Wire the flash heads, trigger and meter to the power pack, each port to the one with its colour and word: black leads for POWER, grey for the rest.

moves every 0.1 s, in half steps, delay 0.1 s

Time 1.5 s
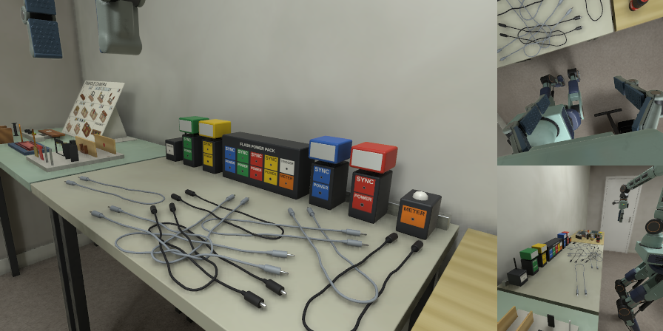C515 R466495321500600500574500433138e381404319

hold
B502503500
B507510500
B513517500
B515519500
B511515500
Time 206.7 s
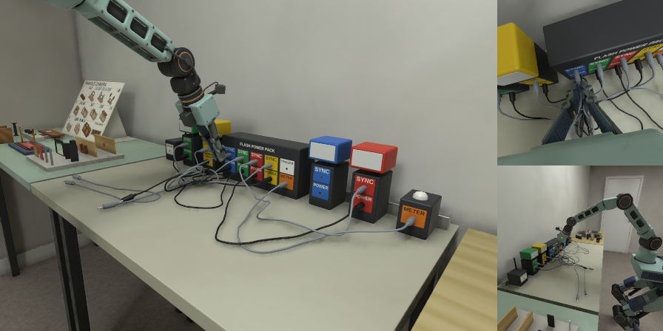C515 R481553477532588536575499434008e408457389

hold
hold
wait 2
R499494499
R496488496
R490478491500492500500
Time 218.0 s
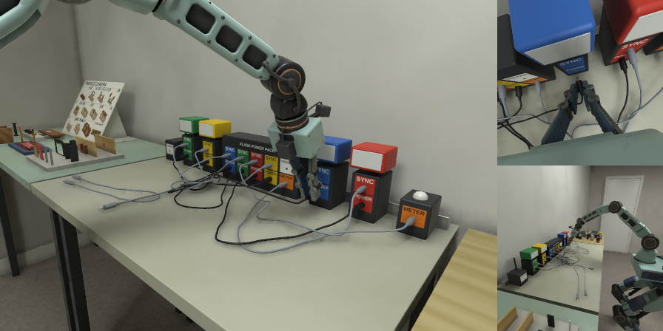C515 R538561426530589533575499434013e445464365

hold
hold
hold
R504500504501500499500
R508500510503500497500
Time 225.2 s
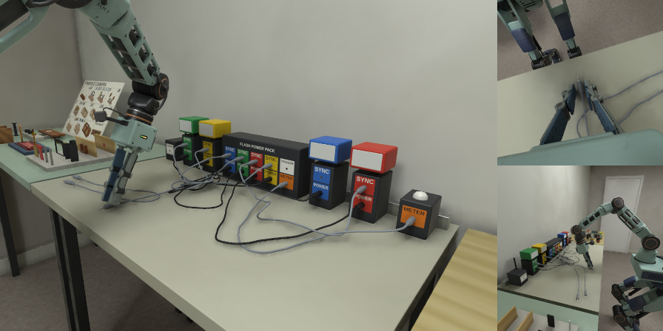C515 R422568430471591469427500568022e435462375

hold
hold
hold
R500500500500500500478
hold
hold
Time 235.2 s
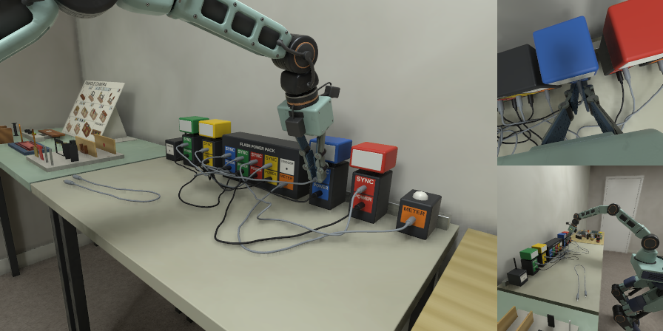C515 R542552430528591531574500433011e448469365

R508498510504498496500
R505500507
R501500501
R499500499
R497500497
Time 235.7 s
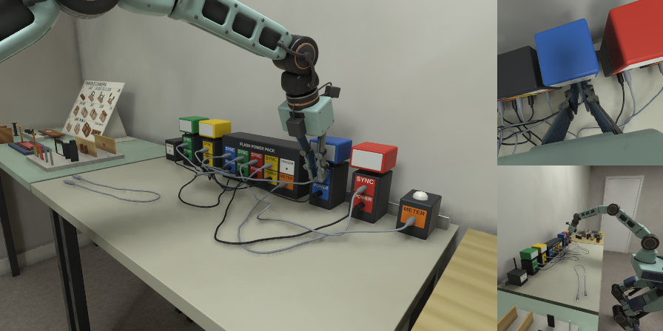C515 R542552430529590532575499434011e448469365

hold
hold
R497500497501500499511
hold
R500500497500500500500
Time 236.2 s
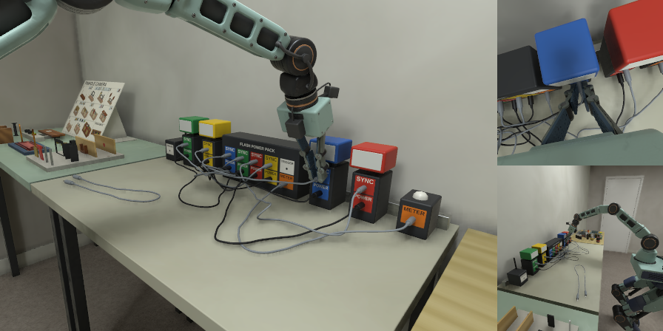C515 R542552430530590533575499434013e447467364

hold
R500500500
R497494497
R491488495
R481478488500498500500
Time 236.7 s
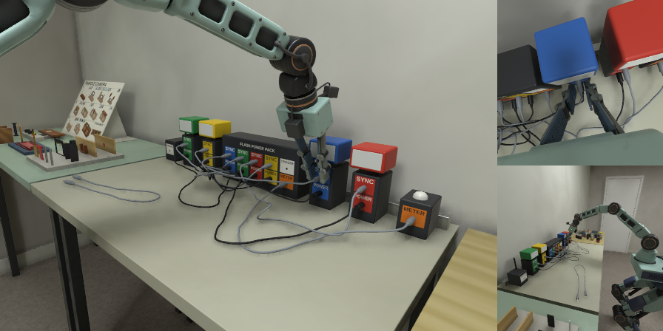C515 R542551430530590533575499434022e447467364

R467470483500496500500
R447466481499492501500
R427464482499488501500
R409470487499482501500
R398480494499478501500
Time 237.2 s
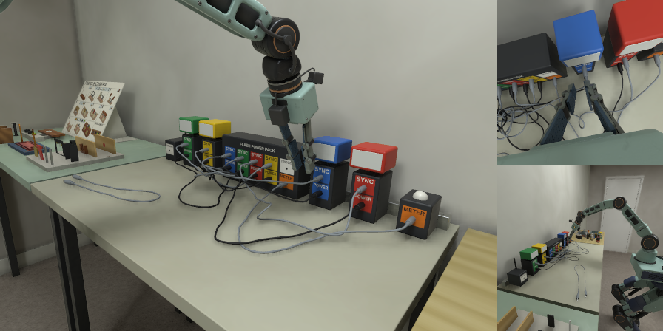C515 R530544426528590534578499438022e439455358

R394490501499474501500
R393496508499472501500
R392500512499470501500
R393500511499470501500
R390500511500470503500
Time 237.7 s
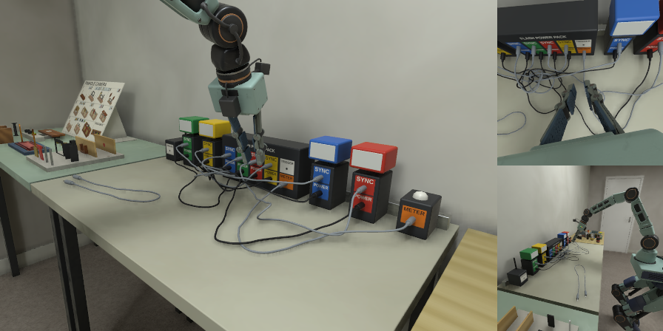C515 R502541427520590539591498458022e424443350

R393500514500470503500
R392504521499468501500
R395504526499468501500
R397506533499468501500
R399510540499466501500
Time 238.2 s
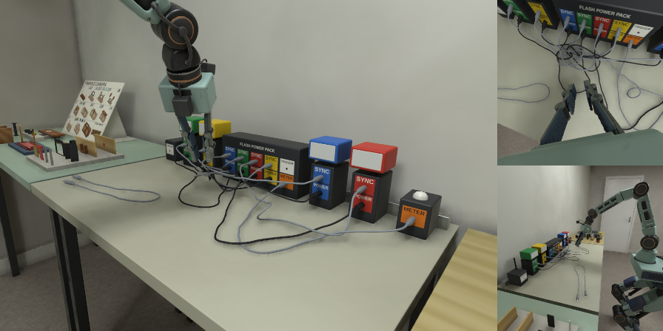C515 R473541431508590543599498485022e413437346

R402512546500466503500
R402514549500466503500
R402512549500468500500
R401512550500468500500
R402512549499466501500
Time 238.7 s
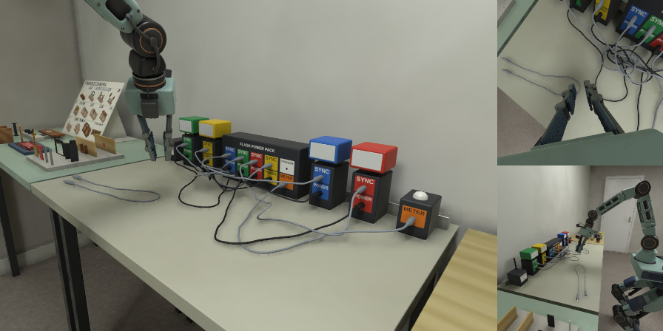C515 R446544444494590542599499516022e411437349

R403512550499466501500
R405512549500468500500
R403512547501466501500
R402512549501466501500
R403514547500468500500
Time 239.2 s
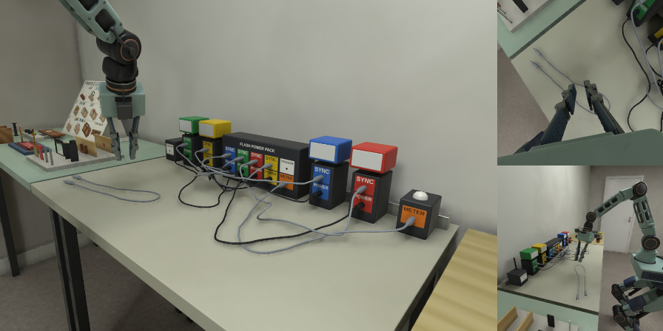C515 R419548457481591538589499546022e413440357

R401518550500466500500
R406522550500466500500
R406526550501466501500
R409526547501468501500
R417526544500470500500
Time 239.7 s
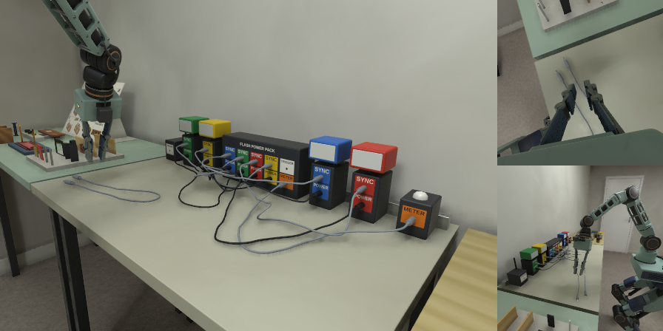C515 R393553471470591530570499572022e414448373

R428522538500472500500
R449516527501480501500
R470508516501490501500
R488504508
R496502502501498499500
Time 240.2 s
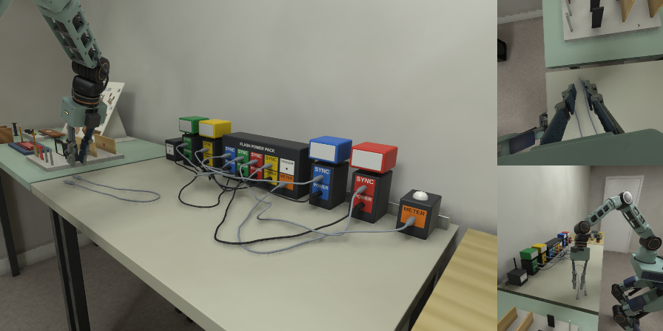C515 R377558480465591522553500585022e413456386

hold
hold
R501506501
R500516500
R500530500
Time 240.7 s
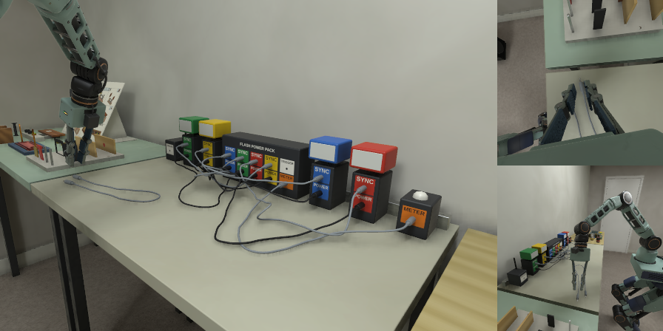C515 R376559480465591522552499585022e413457386

R499540501500502500500
R499538501
R500532500
R500522500
R500514500
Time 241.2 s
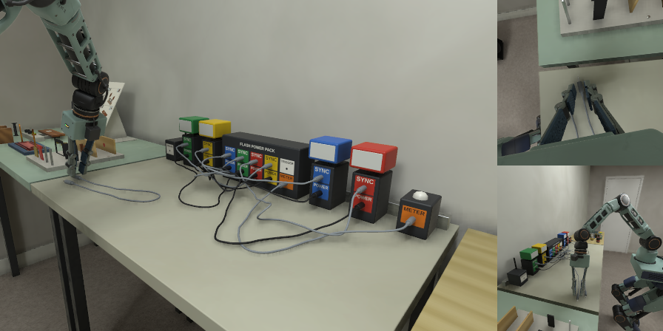C515 R376568480465591523553499585022e414460389

hold
hold
R500500500
hold
R500500500501500501478
hold
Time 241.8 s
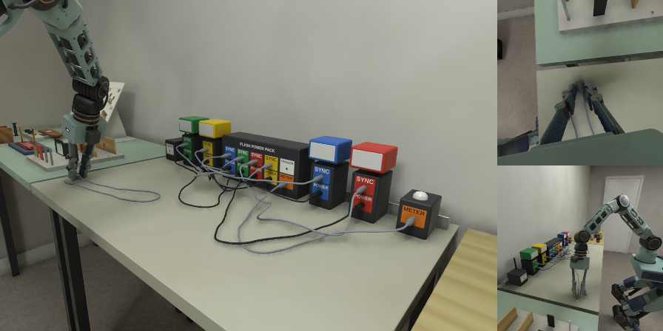C515 R376569480465591523553499585022e414461390

hold
hold
hold
hold
hold
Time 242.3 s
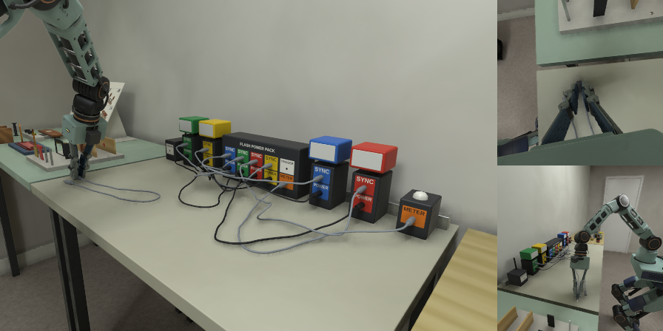C515 R376569480465591523553499585011e415461390

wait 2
R500494500
R503486497499502499500
R517474491499506499500
R530466482500510500500
R550462472500518500500
R566462463500526500500
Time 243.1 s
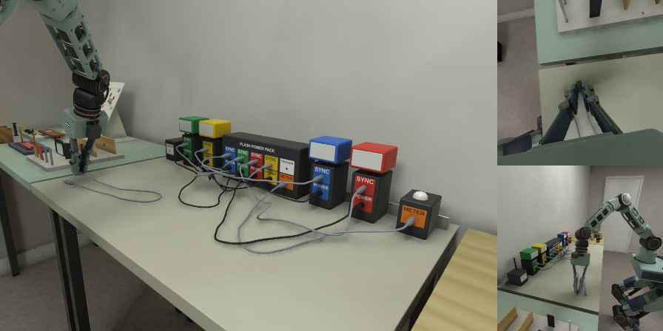C515 R380565478466591525557499582011e414457386

R580462456499530501500
R587464452499530501500
R587466452499532499500
R588466450499534499500
R588468453499534499500
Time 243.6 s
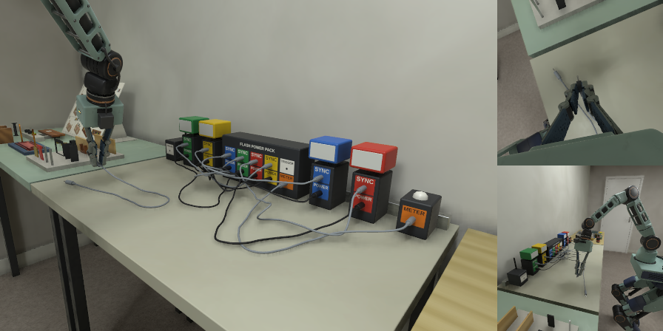C515 R401554466474591533577499564011e415445368

R590472455499532501500
R590476457499534501500
R594480459499536499500
R594482461499536499500
R594484461500536500500
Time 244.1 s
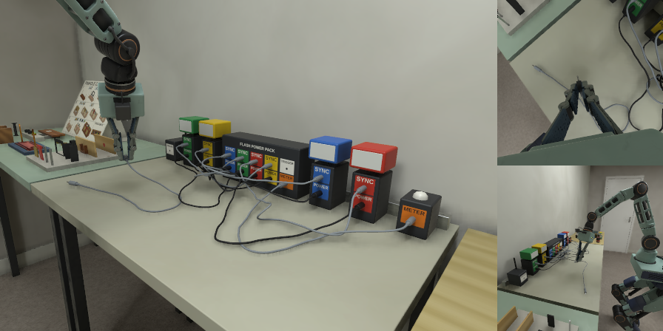C515 R425547454486591539593499536011e411439354

R594486461500536500500
R594486461499538499500
R594486461499538499500
R596484460500538500500
R596484460500538500500
